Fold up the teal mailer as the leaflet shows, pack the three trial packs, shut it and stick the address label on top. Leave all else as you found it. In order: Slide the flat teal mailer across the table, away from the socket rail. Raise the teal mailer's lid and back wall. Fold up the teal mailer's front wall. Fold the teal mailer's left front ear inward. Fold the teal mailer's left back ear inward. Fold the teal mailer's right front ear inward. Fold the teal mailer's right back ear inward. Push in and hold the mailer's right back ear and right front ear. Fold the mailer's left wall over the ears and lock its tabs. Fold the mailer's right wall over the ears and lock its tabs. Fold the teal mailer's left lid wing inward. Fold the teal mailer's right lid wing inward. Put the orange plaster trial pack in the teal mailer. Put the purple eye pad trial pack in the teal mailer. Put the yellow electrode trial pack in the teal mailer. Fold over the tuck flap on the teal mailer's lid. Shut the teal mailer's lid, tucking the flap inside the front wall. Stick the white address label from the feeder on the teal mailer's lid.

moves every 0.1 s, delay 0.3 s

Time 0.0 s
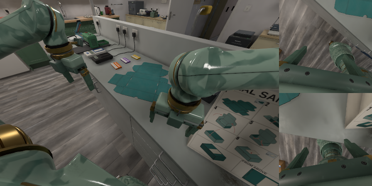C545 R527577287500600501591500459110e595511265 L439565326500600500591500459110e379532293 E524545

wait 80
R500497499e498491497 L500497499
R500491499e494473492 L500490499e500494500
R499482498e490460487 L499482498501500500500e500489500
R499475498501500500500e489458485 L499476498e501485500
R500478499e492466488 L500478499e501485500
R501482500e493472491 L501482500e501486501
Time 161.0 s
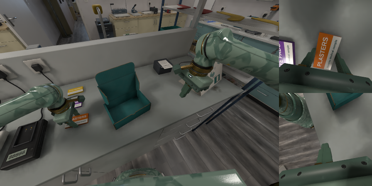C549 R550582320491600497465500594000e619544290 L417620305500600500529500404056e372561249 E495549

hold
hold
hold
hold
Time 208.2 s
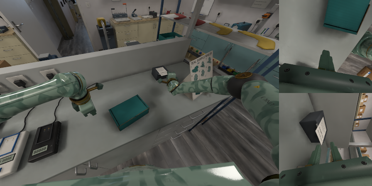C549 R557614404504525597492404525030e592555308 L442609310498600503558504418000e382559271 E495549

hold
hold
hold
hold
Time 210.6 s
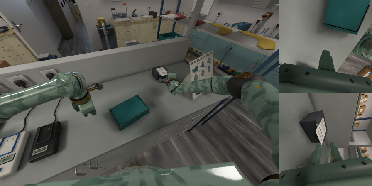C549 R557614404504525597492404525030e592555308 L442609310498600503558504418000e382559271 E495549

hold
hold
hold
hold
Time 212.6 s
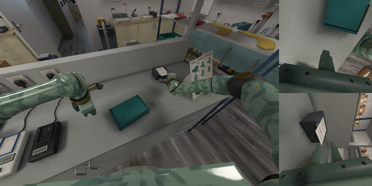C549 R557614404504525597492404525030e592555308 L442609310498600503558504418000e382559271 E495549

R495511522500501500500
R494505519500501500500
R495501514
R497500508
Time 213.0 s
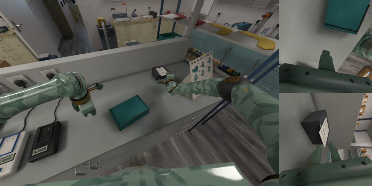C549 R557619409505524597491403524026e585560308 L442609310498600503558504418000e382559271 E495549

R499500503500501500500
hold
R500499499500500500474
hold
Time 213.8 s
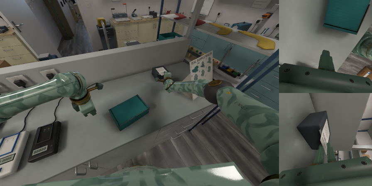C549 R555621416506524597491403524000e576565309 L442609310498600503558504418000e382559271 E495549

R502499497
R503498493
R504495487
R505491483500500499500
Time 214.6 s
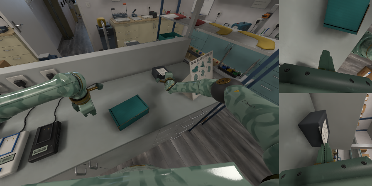C549 R556619412506524597491403524000e583562309 L442609310498600503558504418000e382559271 E495549

R470480463500496500500
R466489461501496500500
R465496460501496500500e502504498
R465499458500496500500e498506500
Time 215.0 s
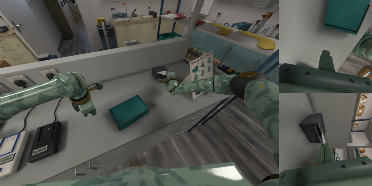C549 R552608398503524597490404525000e596552307 L442609310498600503558503418000e382559271 E495549

R464500458500496500500e495510500
R464500458501496501500e492514500
R465500459501496501500e490515500
R464501458500496500500e487518501
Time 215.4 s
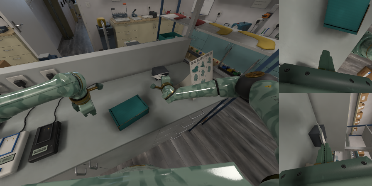C549 R539607383498525597489404524000e596554306 L442609310498600503558503418000e382559271 E495549

R465500459500496500500e485520500
R465500458500496500500e483522499
R465501458501496500500e480524498
R465502458501496500500e477527497
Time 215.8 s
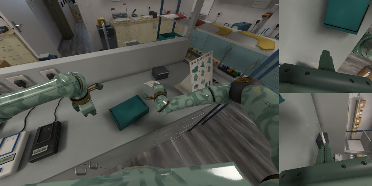C549 R523608362492525597487404524000e591562306 L442609310498600503558503418000e382559271 E495549

R466501458500496500500e476528495
R468502458500496500500e476528492
R471503459501496500500e476527490
R475504462501496500500e478525489
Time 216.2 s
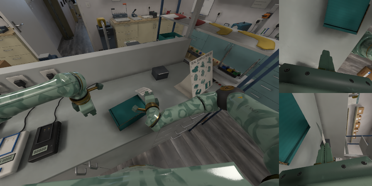C549 R510608347487524596486404522000e585570305 L442609310498600503558504418000e382559271 E495549

R480503469500496500500e484519491
R486502478500497501500e489512493
R493501489500498501500
R498501496500499500500
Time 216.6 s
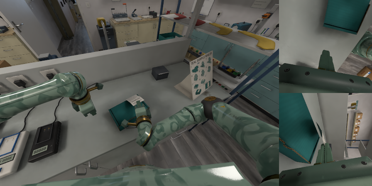C549 R498609329482524595485404522000e575581301 L442609310498600503558504418000e382559271 E495549

hold
hold
hold
hold
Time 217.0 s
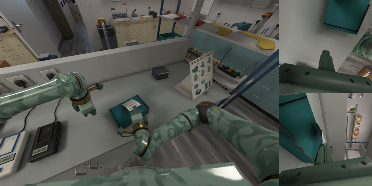C549 R494610323478524595485404521000e572585299 L442609310498600503558504418000e382559271 E495549

hold
hold
hold
hold
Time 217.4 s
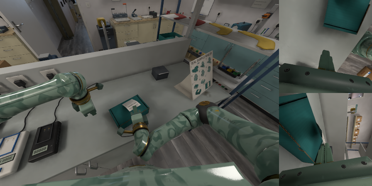C549 R494610323478524595484404521000e572585299 L442609310498600503558504418000e382559271 E495549

hold
hold
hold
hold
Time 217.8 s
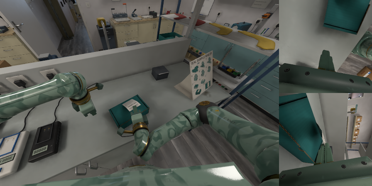C549 R494610323478524595484404521000e572585299 L442609310498600503558504418000e382559271 E495549

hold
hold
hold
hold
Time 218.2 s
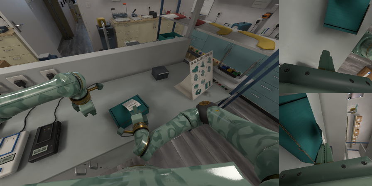C549 R494610323478524595484404521000e572585299 L442609310498600503558504418000e382559271 E495549

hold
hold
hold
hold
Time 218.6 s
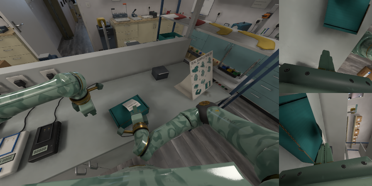C549 R494610323478524595484404521000e572585299 L442609310498600503558504418000e382559271 E495549

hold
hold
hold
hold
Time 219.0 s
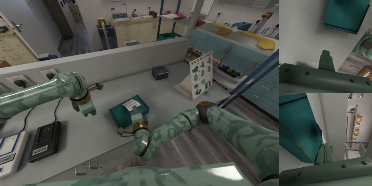C549 R494610323478524595484404521000e572585299 L442609310498600503558504418000e382559271 E495549

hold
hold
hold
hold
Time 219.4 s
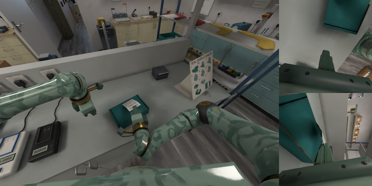C549 R494610323478524595484404521000e572585299 L442609310498600503558504418000e382559271 E495549

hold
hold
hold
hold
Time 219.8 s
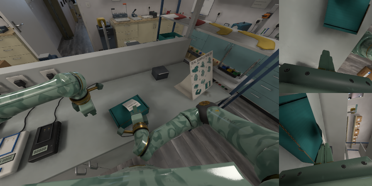C549 R494610323478524595484404521000e572585299 L442609310498600503558504418000e382559271 E495549

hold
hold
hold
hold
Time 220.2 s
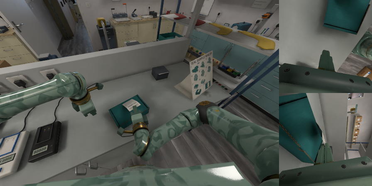C549 R494610323478524595484404521000e572585299 L442609310498600503558504418000e382559271 E495549

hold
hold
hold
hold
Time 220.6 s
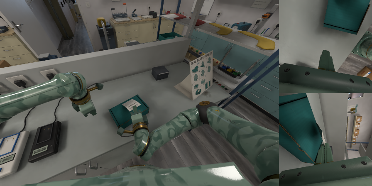C549 R494610323478524595484404521000e572585299 L442609310498600503558504418000e382559271 E495549

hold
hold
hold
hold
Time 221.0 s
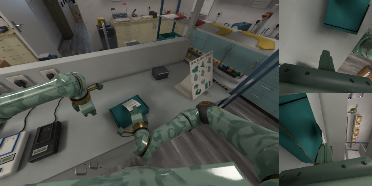C549 R494610323478524595484404521000e572585299 L442609310498600503558504418000e382559271 E495549

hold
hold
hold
R502505500500501500500 L519499511
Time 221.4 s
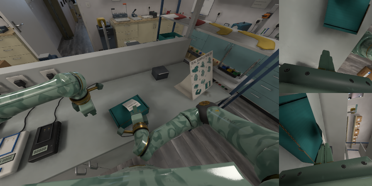C549 R494610323478524595484404521000e572585299 L442609310498600503558504418000e382559271 E495549

R504511501500502500500 L538499522
R504514501 L547499527
R502514500 L547500526
R500513498 L546502525500501500500e544506530
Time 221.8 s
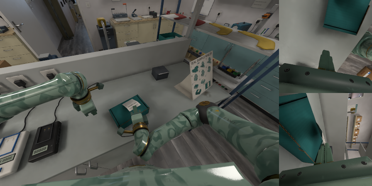C549 R494611324479524595484404521000e572585299 L445609312499600503558503419000e384559274 E495549

R501511498 L546505525e546508526
R501510498 L546510524e547510521
R501509499 L544515522
R500505499 L535523517
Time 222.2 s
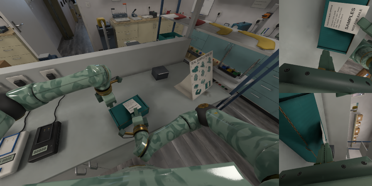C549 R495617324480524595485404521000e572587297 L465610324498600502557503418000e402560289 E495549

R500502499 L524528512
R500500499 L513526506
L506520503
L502513501
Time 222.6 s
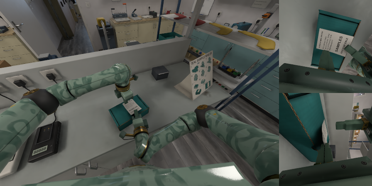C549 R495621323480524595485404521000e571588297 L482616333498600502557503418000e420565296 E495549

L501508500
L500506499
L500506499500501500500
hold
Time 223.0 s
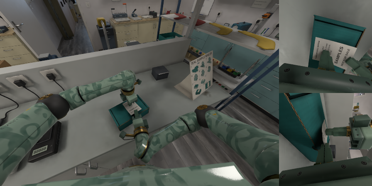C549 R495621323480524595485404522000e571588297 L486625335498600502557503418000e426570295 E495549

hold
hold
hold
R500497500501500500513
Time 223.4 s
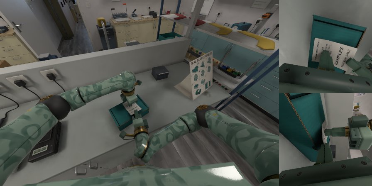C549 R495621323480525595485404522000e571588297 L486626335498600502556503418000e426571295 E495549

R501496499501500500514
R504497497
R508498496
R518497495e516496500
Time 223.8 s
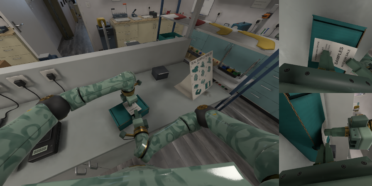C549 R495620323480524595485404522014e571588297 L486626335498600502556503417000e426571295 E495549

R527495498e524491502 L500503499
R531494508e529484505 L501497497
R531493518e529477508 L503491494500500500514
R530492522e527473509 L508490488
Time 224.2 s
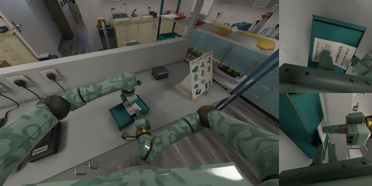C549 R499619322480524595485404521014e575587297 L486627335498600502556503417000e426571295 E495549

R529492522e526472507 L511495482
R529492522e525471505 L510502484
R529491522500500500522e524471503 L506507491
R528491523e523471502 L503510496
